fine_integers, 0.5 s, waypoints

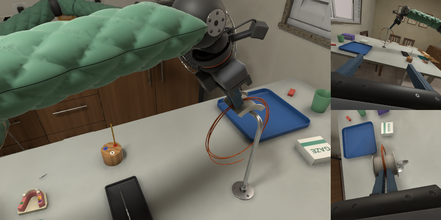R 915 -458 1140, 48 9 -87, 17 -99 0, 6. L 809 163 1076, 21 -97 -7, -98 -21 1, 110. Camera 687 -840 1438, 15 78 -61, 98 -22 -3
91492,-45791,114022,-29824,-2564,-7816,629,80876,16315,107569,14259,-11413,13209,11000

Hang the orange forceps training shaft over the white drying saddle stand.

91218,-45837,114772,-29869,-2569,-7722,2029,80879,16319,107570,14265,-11420,13203,11000
